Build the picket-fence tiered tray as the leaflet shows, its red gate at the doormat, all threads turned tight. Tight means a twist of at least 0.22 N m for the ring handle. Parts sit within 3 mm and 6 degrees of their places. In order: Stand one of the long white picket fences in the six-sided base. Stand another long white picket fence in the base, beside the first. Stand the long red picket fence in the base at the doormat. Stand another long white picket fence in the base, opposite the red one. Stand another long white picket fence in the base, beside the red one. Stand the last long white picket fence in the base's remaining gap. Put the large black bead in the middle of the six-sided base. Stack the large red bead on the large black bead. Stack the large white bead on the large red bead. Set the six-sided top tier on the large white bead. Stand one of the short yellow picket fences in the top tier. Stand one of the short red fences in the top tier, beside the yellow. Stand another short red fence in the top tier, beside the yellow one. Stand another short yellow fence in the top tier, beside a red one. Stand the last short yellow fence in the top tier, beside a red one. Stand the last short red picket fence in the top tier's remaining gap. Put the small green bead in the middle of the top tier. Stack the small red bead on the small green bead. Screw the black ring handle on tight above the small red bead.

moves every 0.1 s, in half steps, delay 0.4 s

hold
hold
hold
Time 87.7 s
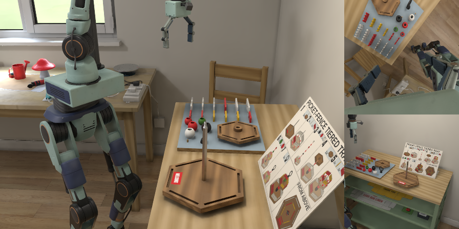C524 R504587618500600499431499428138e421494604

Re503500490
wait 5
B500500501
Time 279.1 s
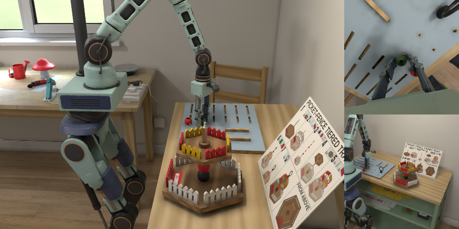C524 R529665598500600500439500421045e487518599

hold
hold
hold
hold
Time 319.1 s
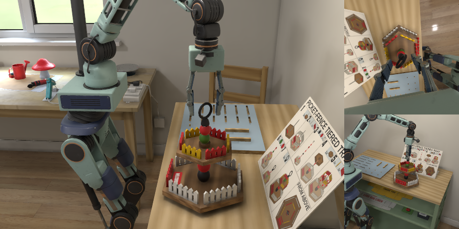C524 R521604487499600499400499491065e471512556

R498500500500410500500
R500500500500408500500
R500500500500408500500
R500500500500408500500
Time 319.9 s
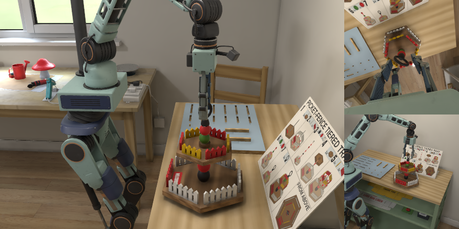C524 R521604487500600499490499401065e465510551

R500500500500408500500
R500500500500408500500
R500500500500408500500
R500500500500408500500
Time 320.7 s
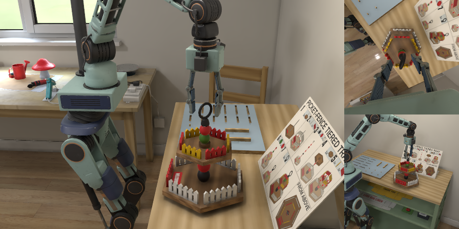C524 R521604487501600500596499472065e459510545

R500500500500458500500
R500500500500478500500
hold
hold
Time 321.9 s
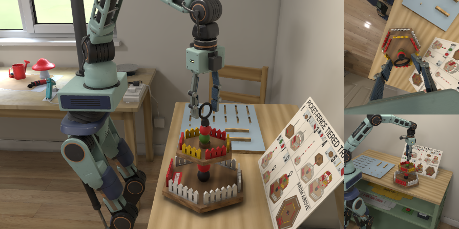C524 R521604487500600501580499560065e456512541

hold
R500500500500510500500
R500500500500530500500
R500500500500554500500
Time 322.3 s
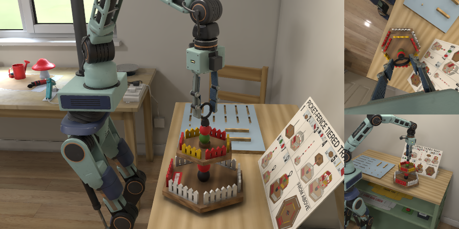C524 R521604487501600501579499561052e455512540

R500500500502576502500
R500500500502588502500
R500500500502592502500
R500500500500592502500
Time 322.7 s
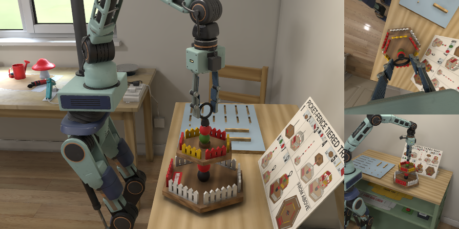C524 R521604487501600501588499548052e456512541

R500500500502594502500
R500500500502594502500
R500500500502594502500
R500500500502592502500
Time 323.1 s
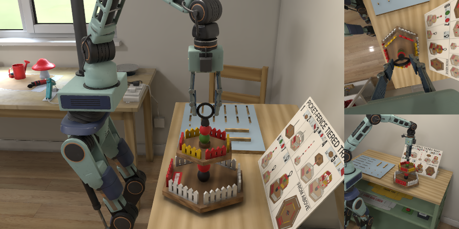C524 R521604487501600501599499485052e458511544

R500500500504594502500
R500500500504592500500
R500500500502594500500
R500500500502594502500
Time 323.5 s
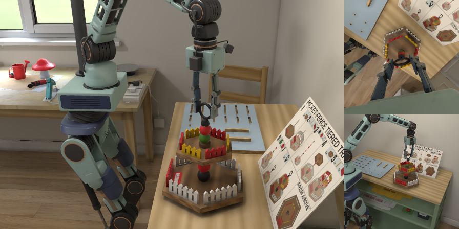C524 R521604487502600500565499424052e461510547

R500500500502594502500
R500500500502594500500
R498500500502592500500
R498500500502592500500
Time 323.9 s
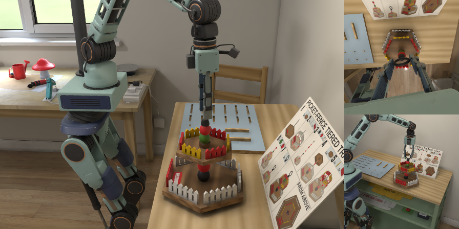C524 R521604487502600499502499400052e463510550

R498500500502594500500
R500500500502594500500
R500500500500594500500
R500500500500592500500
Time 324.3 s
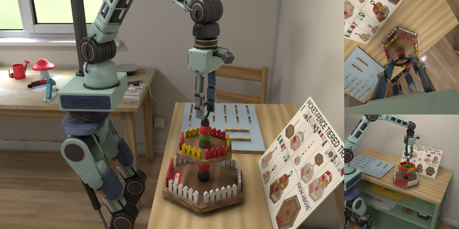C524 R521604487500600498437498422052e467510553

R500500500500592500500
R500500500502594500500
R500502500502592500500
R500502500502594502500
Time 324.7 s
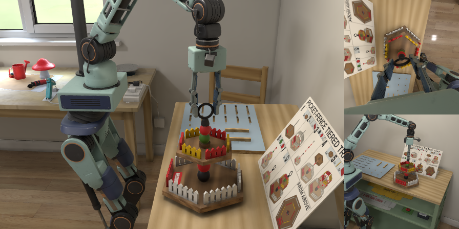C524 R521604487498600498402498482052e471512556

R500502500502592502500
R500500502502592502500
R500500502502594502500
R500500500502592502500
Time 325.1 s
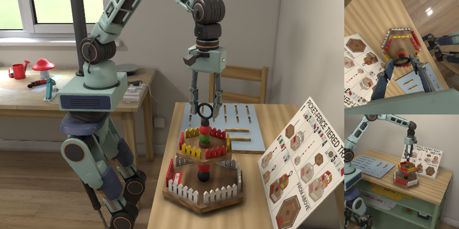C524 R521604487498600500413498550052e475513557

R500500500502594500500
R500500500502592500500
R500500500502594500500
R502500500502592500500
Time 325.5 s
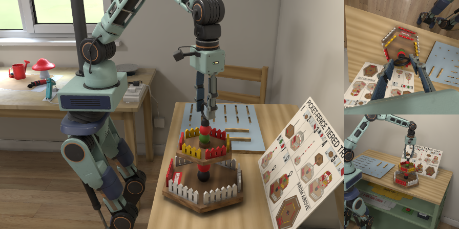C524 R521604487499600501466498594052e478515560

R502500500502592500500
R502500500502590500500
R500500500502574500500
R500500500500556500513
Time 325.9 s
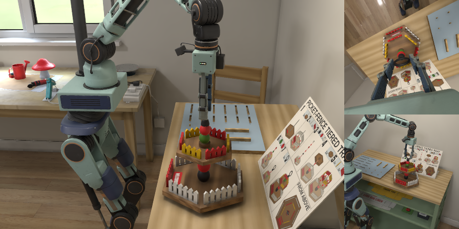C524 R521604487500600501534499594052e481517562

R500500500500528500500
R500500500500510500500
hold
R500500500500496500500
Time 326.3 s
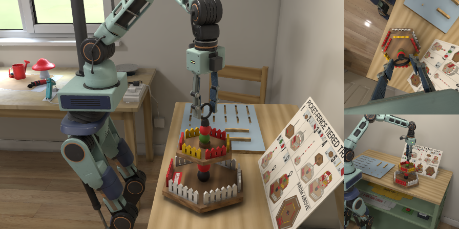C524 R521604487500600501581499558052e485519565

R500500500500472500500
R500500500500446500500
R500500498498426500500
R500500500498414498500
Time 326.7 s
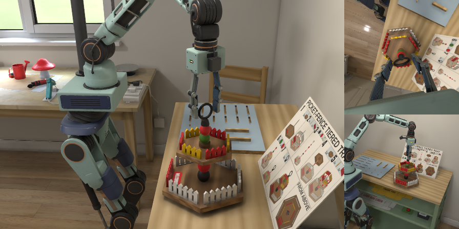C524 R521604487501600501586499551065e486519565

R500500502500410498500
R500500500498410500500
R500500498498408500500
R500500502500408500500
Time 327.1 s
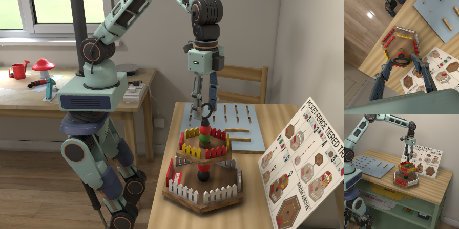C524 R522604487500600501556499583065e484518564

R498500500500408498500
R500498500498408498500
R500498500498408500500
R500500500498408500500
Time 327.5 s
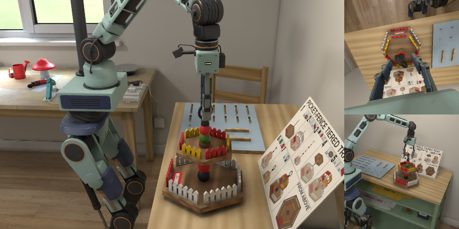C524 R521604487500600501491499600065e480516561

R500500500500408498500
R498500500500410498500
R500500500498408500500
R502500500498408500500
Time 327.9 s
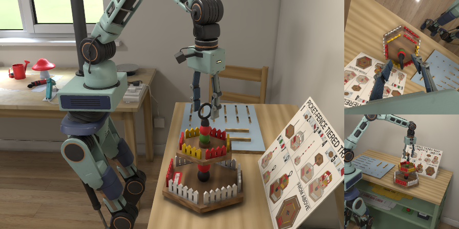C524 R521604487500600500429499570065e476514559

R500500500498408500500
R498500500500408500500
R500500502500408500500
R502500500498410498500
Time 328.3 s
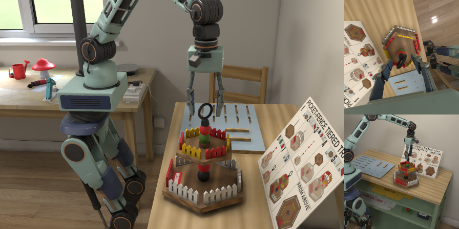C524 R521604487500600500400500509065e472512556

R500500500498408498500
R498500500498410500500
R500500500498410500500
R500500500500408500500
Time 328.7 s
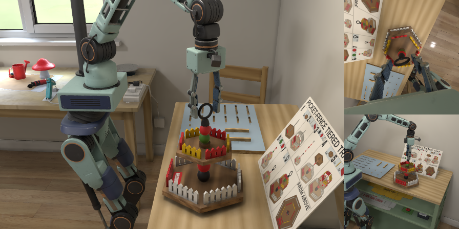C524 R521604487500600500417500444065e469511554

R500500500500408500500
R500500500498408500500
R500500500498408498500
R500500500498410498500
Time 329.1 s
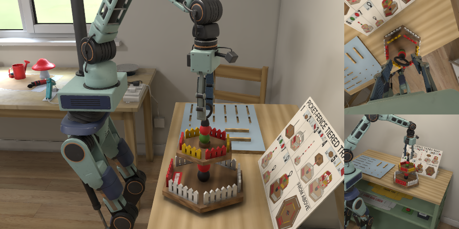C524 R521604487501600500472500404065e466510551

R500500500498408500500
R500500502500408500500
R500500500500408500500
R500500498498408500500
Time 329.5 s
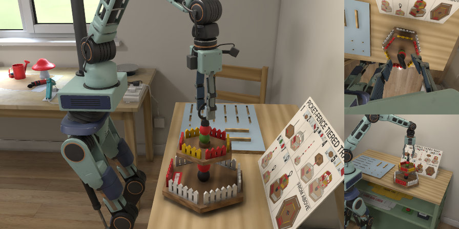C524 R521604487501600500540499408065e462510549

R500500500498408500500
R500500500498408500500
R500500500500410500500
R500500500500414500500
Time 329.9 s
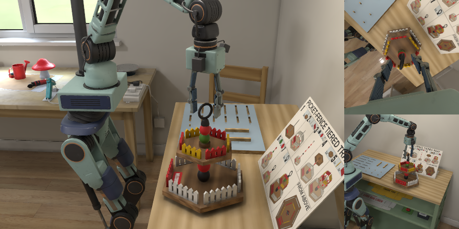C524 R521604487501600501589499455065e460511546

R500500500498424500500
R500500500498444500500
R500500502500468500500
R500500500500486500500
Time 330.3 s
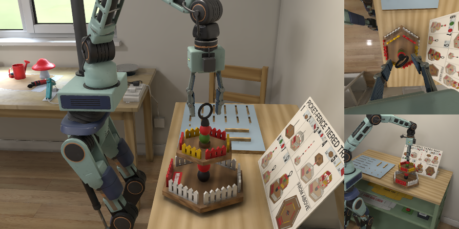C524 R521604487500600501598500521065e457511543

R500500500500494500500
R500500500
hold
hold
